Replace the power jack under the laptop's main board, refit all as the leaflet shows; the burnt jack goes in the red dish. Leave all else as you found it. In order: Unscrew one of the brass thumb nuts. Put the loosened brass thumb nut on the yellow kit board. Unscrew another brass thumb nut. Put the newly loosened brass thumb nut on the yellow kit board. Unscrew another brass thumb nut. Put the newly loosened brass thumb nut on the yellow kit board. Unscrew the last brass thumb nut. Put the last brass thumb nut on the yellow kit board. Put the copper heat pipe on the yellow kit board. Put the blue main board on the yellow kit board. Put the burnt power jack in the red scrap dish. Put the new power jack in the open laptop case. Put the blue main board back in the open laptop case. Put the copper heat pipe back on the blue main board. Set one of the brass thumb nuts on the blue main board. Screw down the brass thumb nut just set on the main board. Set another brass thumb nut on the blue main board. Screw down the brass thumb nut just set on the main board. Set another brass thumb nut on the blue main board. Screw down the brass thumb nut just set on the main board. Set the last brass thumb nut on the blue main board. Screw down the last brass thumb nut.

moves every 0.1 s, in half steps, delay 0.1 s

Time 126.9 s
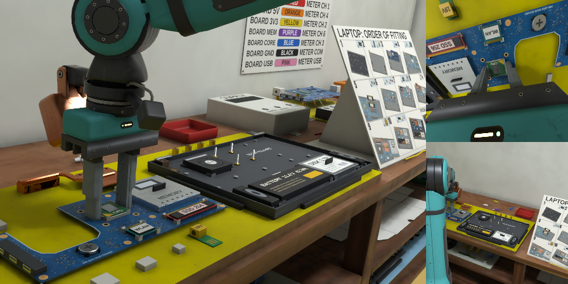C516 R475569395500600500437500423037

hold
R503500500500500500510
hold
hold
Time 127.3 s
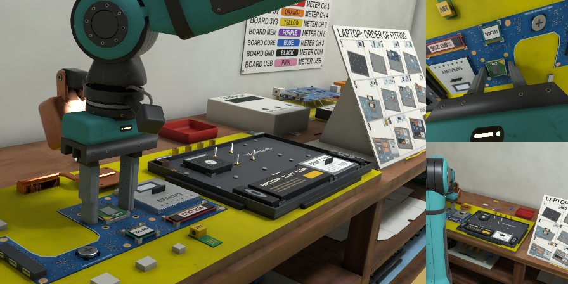C516 R475569395500600500437500423047

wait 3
R503488500
R501476502
R502462506
R505458516
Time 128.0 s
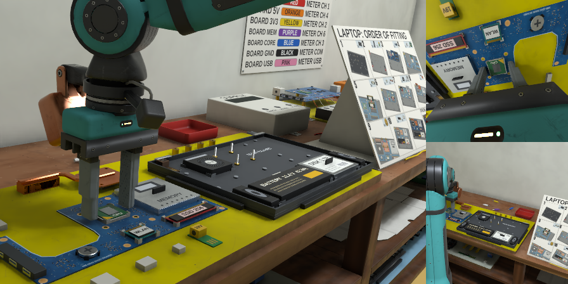C516 R475566396500600500437500423047

R516462541
R523468569500500500476
R530480600
R535490619
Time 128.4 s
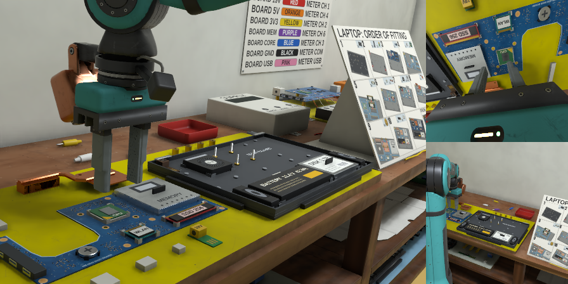C516 R478561406500600500437500423024

R538496629
R538498629
R535498619
R532498606
